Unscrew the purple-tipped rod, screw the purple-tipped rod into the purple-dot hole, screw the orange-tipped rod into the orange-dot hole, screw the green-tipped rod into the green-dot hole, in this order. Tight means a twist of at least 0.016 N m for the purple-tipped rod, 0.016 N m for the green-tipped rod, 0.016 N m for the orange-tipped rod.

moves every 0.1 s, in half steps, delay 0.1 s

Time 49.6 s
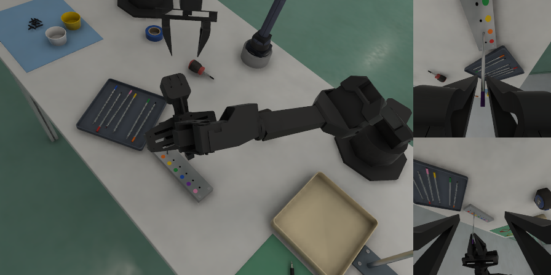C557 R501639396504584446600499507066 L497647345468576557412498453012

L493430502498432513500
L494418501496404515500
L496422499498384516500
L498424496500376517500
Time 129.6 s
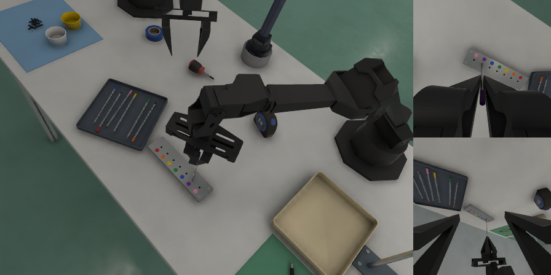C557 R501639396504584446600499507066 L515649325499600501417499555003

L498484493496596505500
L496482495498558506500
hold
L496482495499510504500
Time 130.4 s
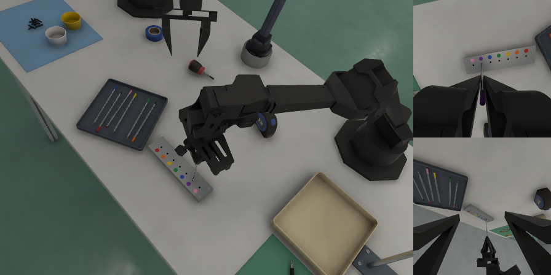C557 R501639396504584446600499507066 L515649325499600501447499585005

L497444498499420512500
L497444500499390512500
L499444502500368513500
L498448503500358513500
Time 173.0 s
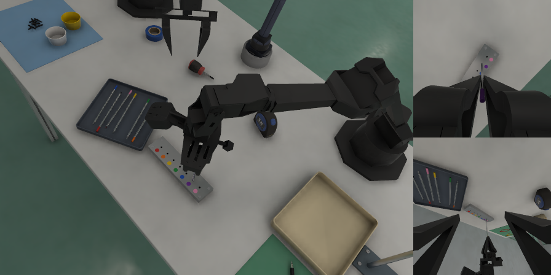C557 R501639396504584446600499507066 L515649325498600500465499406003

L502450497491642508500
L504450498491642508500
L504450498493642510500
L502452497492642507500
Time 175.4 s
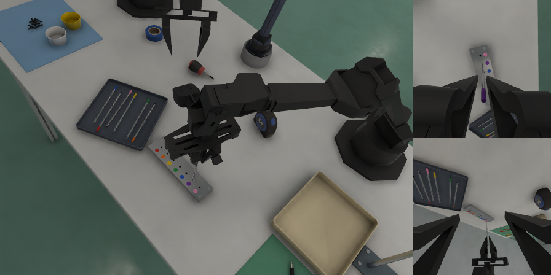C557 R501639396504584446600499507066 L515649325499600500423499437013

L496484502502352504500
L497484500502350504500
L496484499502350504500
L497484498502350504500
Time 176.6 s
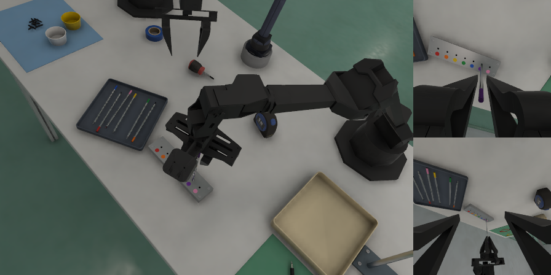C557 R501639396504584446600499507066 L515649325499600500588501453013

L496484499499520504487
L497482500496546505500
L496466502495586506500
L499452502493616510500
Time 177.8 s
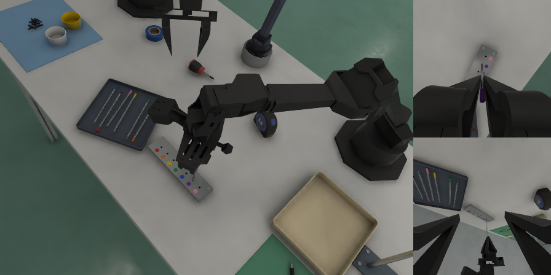C557 R501639396504584446600499507066 L515649325498600499443498418003

L502450497494646508500
L504450498494646508500
L504452498492646507500
L503456500492646507500
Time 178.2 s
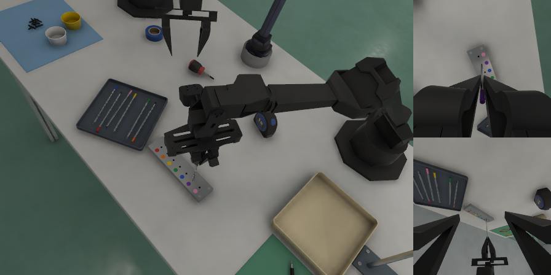C557 R501639396504584446600499507066 L515649325498600500401498487003

L503468500494646505500
L503482500496642502500
L501484498496622502500
L502484497497596500500
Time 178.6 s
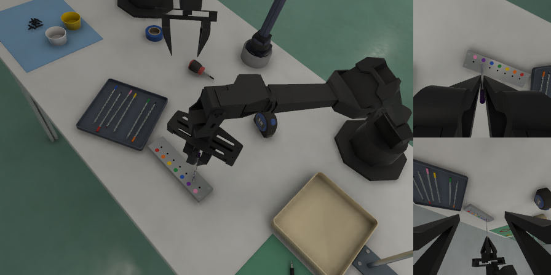C557 R501639396504584446600499507066 L515649325497600500422498563003

L502484497499560502500
hold
L501484496
hold
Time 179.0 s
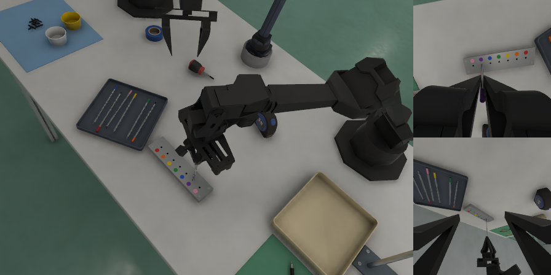C557 R501639396504584446600499507066 L515649325498600500448499585003

L501484496499502502510
hold
hold
hold
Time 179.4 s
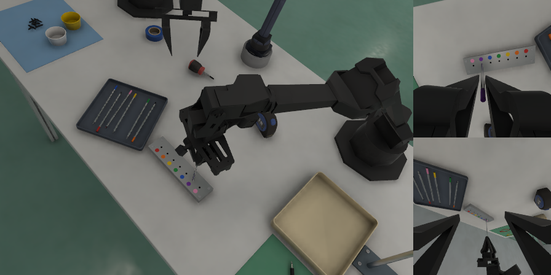C557 R501639396504584446600499507066 L515649325498600501449499586013

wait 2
R498486489495492504464 L505456506498500509540
R494490481494484511500 L514430515496500515540
R487500470495470524500 L528418526495498516540
R482508461497458533500 L538404536496492519540
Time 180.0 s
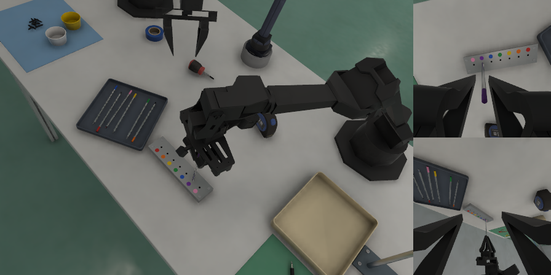C557 R501639396504584446599503512048 L517649326499600501449499586028

R476516452499442544500 L544418541497480518534
R471520445500430553500 L543438543497464518500
R465526443502424557500 L531448541498444519500
R462528444504422558500 L519450542500428520500
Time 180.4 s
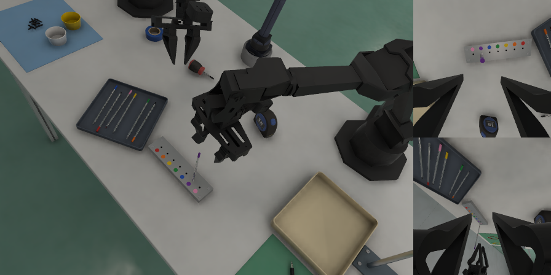C557 R498644390501585447586526544030 L523644331495600499438498578064

R461526445504420558500 L505448544502416524500
R459524444504418558500 L496444542503408525500
R461524443505418556500 L490440543505404529500
R462524441508418556500 L489436542509402532500
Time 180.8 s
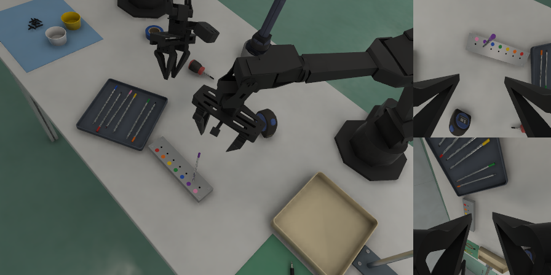C557 R492650382496587450545546576030 L524642338489599497409492541066

R462524441509418554500 L486436542511402531500
R459524441509416554500 L486434542515404534500
R459524441510416553500 L486434542517404533500
R458526443512416554500 L489434542520406533500
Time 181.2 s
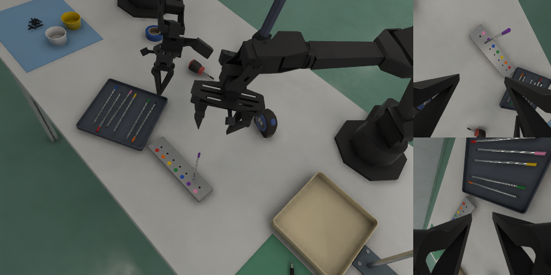C557 R487655375493588453497547588030 L522640343482598495402481493066

R459526441513416552500 L489434542523406533500
R459524441514416551500 L489434542525406534500
R459522441514416548500 L489432542529406535500
R461518445513420545500 L489432542531408536500
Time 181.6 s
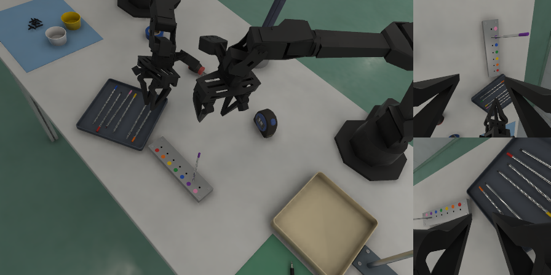C557 R480662367488589457439528574030 L520636350472596493428474436066

R465510451511430538500 L489432542533410535500
R471502458509442532500 L489434542536410535500
R477492467504458521500 L490434543539412535500
R484486475502474514500 L490434543542412534500
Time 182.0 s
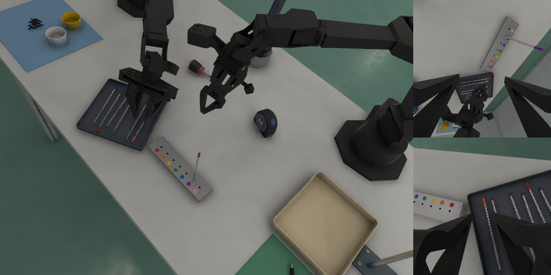C557 R476666360486590459411506545030 L517632356463592493474482405066

R490482483497486508500 L490432543545414534500
R495482486 L493432542547414533500
L493432542549416535500
L493432542552418534500
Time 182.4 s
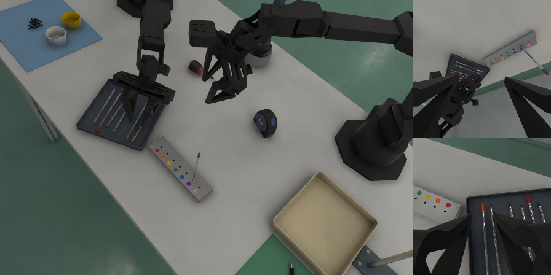C557 R474666359485590459407502537030 L515628362454589494524506403066

L495432544555420534500
L495434544557420533500
L496434542560422530500
L497434540560426530500
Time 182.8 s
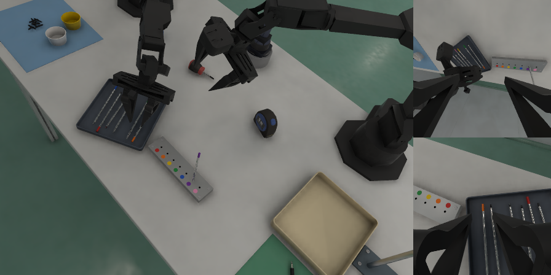C557 R474666359485590459407502537030 L514625369446584495562536431066

L498438536557434528500
L499440532551442526500
L499444524541458521500
L502448517530470517500
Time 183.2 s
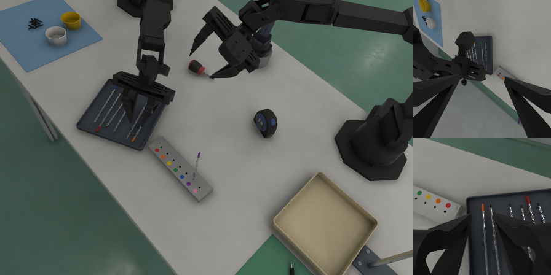C557 R474666359485590459407502537030 L512622374439579498577558472066

L503450510
hold
L502458501
L498462499503498510500
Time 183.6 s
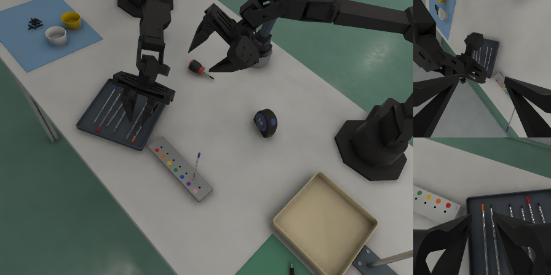C557 R474666359485590459407502537030 L512621376438578499577562485066

L498464499
hold
L498464499501500508500
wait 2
R502460494492498501488
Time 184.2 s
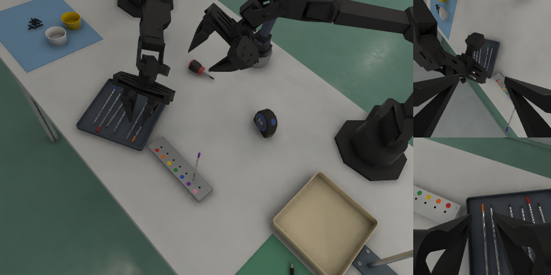C557 R474666359485590459407502537030 L512621376437578499577562486066

R504440498487498500500 L500466497
R508440506
R512442514
R514446521
R515458526
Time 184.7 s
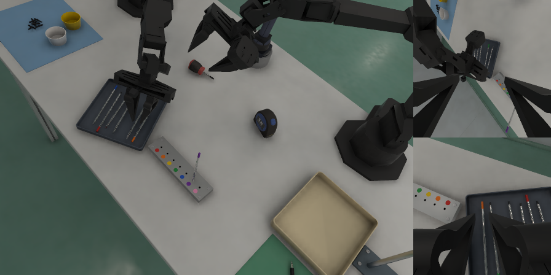C557 R475666362485590458407501537018 L512621376437578499577562486066

R514468531
R516476532490498500500
R516480532
R515482529
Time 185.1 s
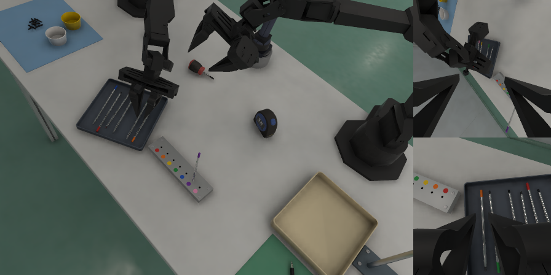C557 R476669367485590458407501537018 L512621376437578499577562486066

R516482522490498500500
R512484517493498500500
R508504513497498500500
R504524511500498500500
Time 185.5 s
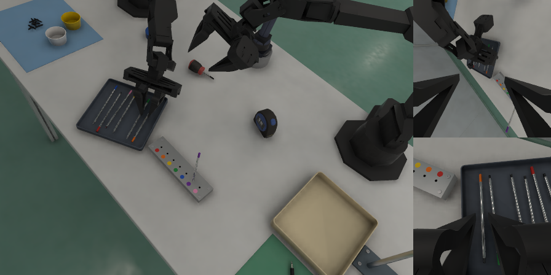C557 R478674372484590460407500536018 L512621376437578499577562486066

R502526507500500500500
R502526504
R503520502
hold
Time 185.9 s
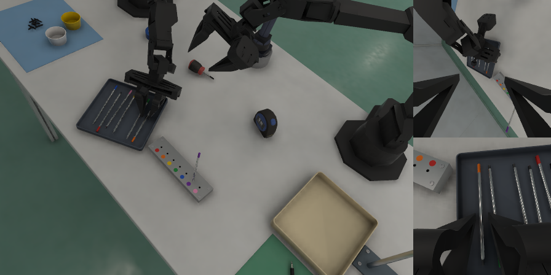C557 R478677373484590459407500537018 L512621375437578499577562486066

R504510501
hold
hold
R503510502502498501482
hold
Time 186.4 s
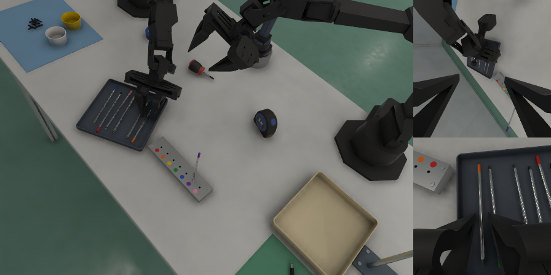C557 R478677373484590459407500537018 L512621375437578499577562486066

hold
hold
hold
hold
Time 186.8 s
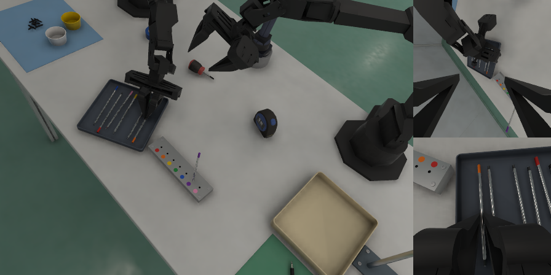C557 R478677372484590459407500536004 L512621375437578499577562486066

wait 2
R505468494494500498500
R508428486488500496500
R508398486486500495500
R507372490
R504358505
R499362527488504496500
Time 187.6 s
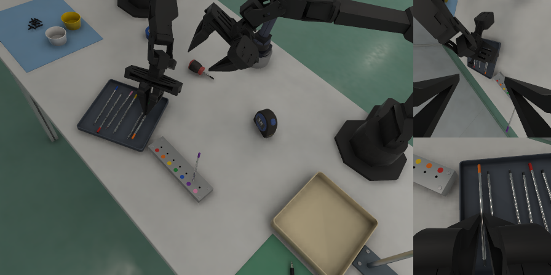C557 R478672373485590459407501536004 L512621375437578499577562486066

R496378545491514488500
R495398554496526479500
R500414543497542468500
R505428526498556456500
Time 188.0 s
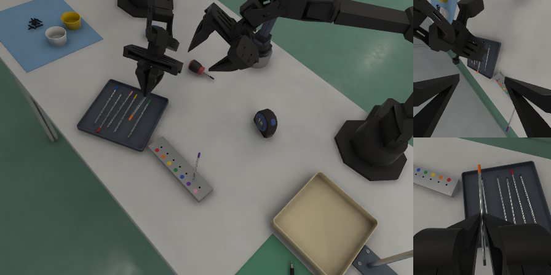C557 R478659380487591461412508546004 L512621375437578499577562486066

R510458510504570448500
R513480500509580444500
R514482491511586443500
R516486492513586442500
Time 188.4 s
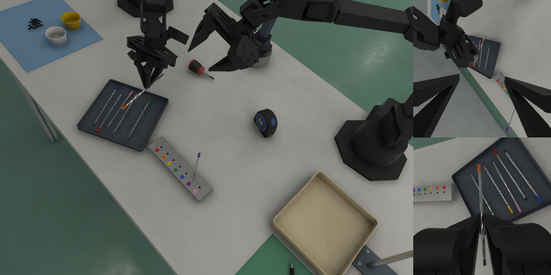C557 R479657383497595468437523574004 L512621375437578499577562486066

R518482493515588444500
R518476493517588445500
R515474494519588444500
R513474492521588446500
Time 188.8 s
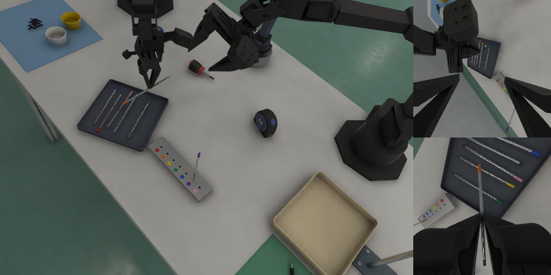C557 R482656383512596476487526596004 L512621375437578499577562486066

R513472492524588445500
R513474492525588447500
R514478495530586447500
R513482500533586450500
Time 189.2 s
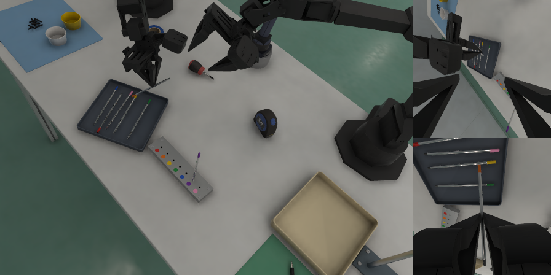C557 R485654383531593480545504589004 L512621375437578499577562486066

R511482498536586449500
R510474497534586448500
R511458496531584449500
R509440494530582447500
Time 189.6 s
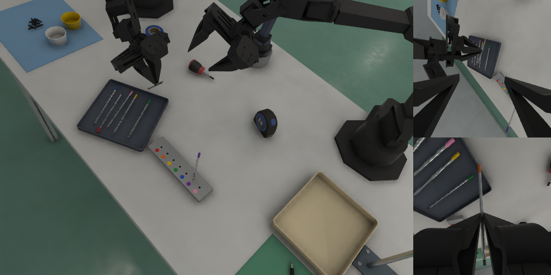C557 R486653383544587480575476562004 L512621375437578499577562486066

R511434496530580447500
R508434496533580447500
R508434499534578445500
R506438499537578445500
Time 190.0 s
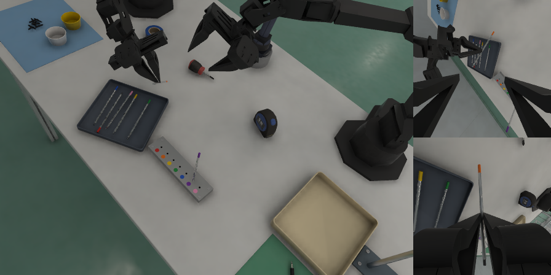C557 R488650383559577476581442510004 L512621375437578499577562486066

R506442499538576443500
R507444498541574443500
R508444499542572441500
R508444499542572441500
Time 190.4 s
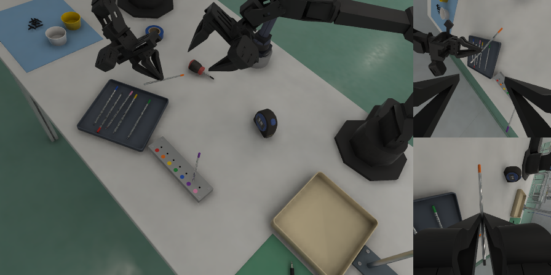C557 R490648383569565469554425462004 L512621375437578499577562486066

R509442502543570440500
R509442502543568437500
R509444502544566435500
R508446499545564434500
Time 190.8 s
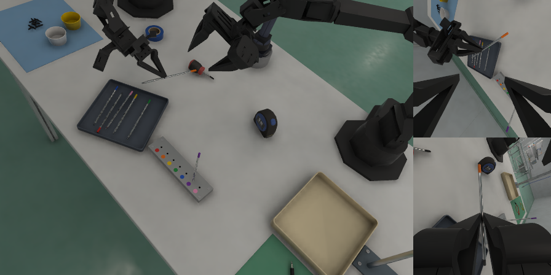C557 R492645383575552459509431428004 L512621375437578499577562486066

R511446498545562434500
R513446500545560431500
R513446500543558430500
R514448501543554430500
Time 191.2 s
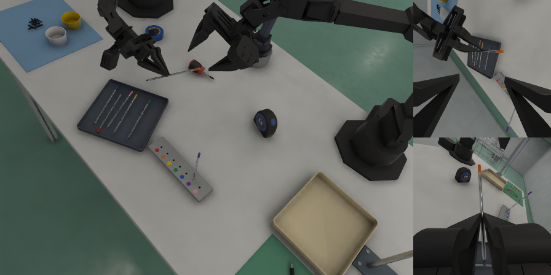C557 R493643383576541449467456417004 L512621375437578499577562486066

R510450500538548433500
R507454500532542441500
R504458501522532454500
R503460502515524466500
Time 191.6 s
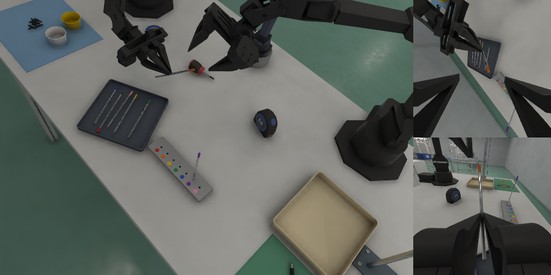C557 R494642383572528437435497424004 L512621375437578499577562486066

R503462502
hold
hold
hold
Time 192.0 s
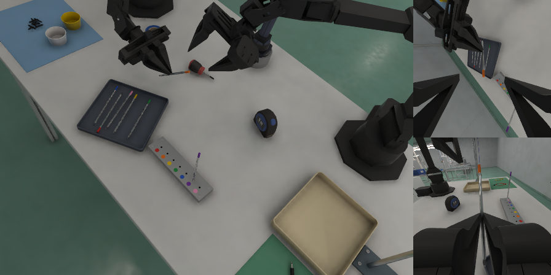C557 R494642383570526434431507428004 L512621375437578499577562486066

hold
L498490499499500504460
L494510501499500504460
L489524502499498504460
L480534503499498504500
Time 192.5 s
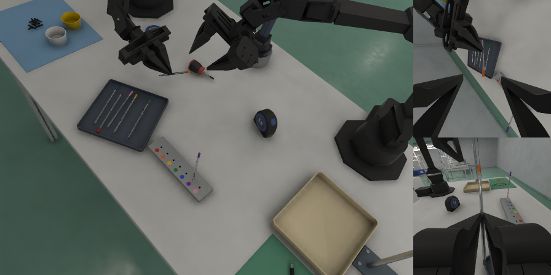C557 R494642383570526434431507428004 L511622375436577499577563486046

L473538499500496507500
L468538496500496507500
L465530493501496508500
L464520495501498508500
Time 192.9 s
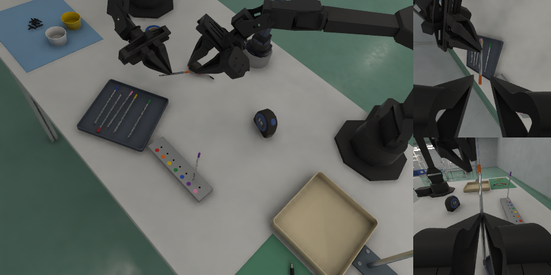C557 R494642383570526434431507428004 L507629375435576497576564488024

L465512493
L468504496500500507500
L474494495500500507500
L480488497
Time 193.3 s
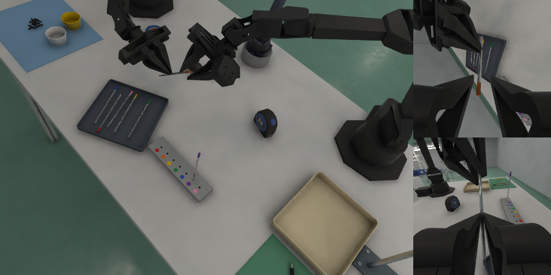C557 R494642383570526434431507428004 L503634375435576497575565488024

L484482498
L487478498
L488478499500500507500
hold
